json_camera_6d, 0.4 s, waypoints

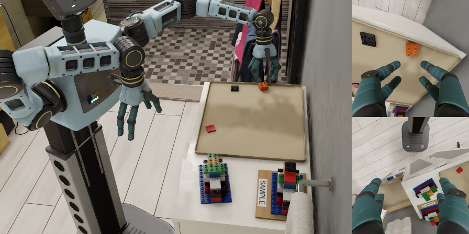R -100 8 1211, 8 76 64, 55 -57 61, 112, tips 19 -66 131, 19 66 131, -19 66 131, -19 -66 131. L 345 -157 1670, 11 90 41, 99 -14 6, 39, tips 19 28 131, 19 -27 131, -19 -27 131, -19 27 131. Base. Camera 1062, -8 -76 -64
{"right": {"position": [-0.100, 0.008, 1.211], "rotation": [-0.831, -0.305, 0.465, 0.551, -0.572, 0.608], "gripper": 0.112, "thumb": [0.019, -0.066, 0.131], "index": [0.019, 0.066, 0.131], "middle": [-0.019, 0.066, 0.131], "ring": [-0.019, -0.066, 0.131]}, "left": {"position": [0.345, -0.157, 1.670], "rotation": [-0.110, -0.402, 0.909, 0.988, -0.143, 0.056], "gripper": 0.039, "thumb": [0.019, 0.028, 0.131], "index": [0.019, -0.027, 0.131], "middle": [-0.019, -0.027, 0.131], "ring": [-0.019, 0.027, 0.131]}, "base": [0.000, 0.000, 0.000]}

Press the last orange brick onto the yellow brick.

{"right": {"position": [-0.101, 0.009, 1.210], "rotation": [-0.831, -0.305, 0.466, 0.550, -0.573, 0.607], "gripper": 0.112, "thumb": [0.019, -0.066, 0.131], "index": [0.019, 0.066, 0.131], "middle": [-0.019, 0.066, 0.131], "ring": [-0.019, -0.066, 0.131]}, "left": {"position": [0.351, -0.143, 1.690], "rotation": [-0.118, -0.406, 0.906, 0.986, -0.153, 0.060], "gripper": 0.038, "thumb": [0.019, 0.028, 0.131], "index": [0.019, -0.027, 0.131], "middle": [-0.019, -0.027, 0.131], "ring": [-0.019, 0.027, 0.131]}, "base": [0.000, 0.000, 0.000]}
